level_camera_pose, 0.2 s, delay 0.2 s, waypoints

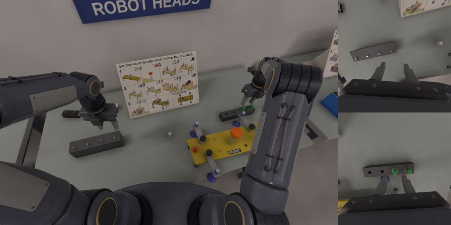R 410 623 522, 0 100 0, 96 0 27, 40. L -241 529 318, 0 100 0, 100 0 -3, 51. Base. Head 1 54. Camera 1596, 0 81 59, 100 0 0
R603656381500600500596500527040 L440632329500600500600500497051 B500500500 E500500

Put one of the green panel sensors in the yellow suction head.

R603659381500600500596500527040 B500501500
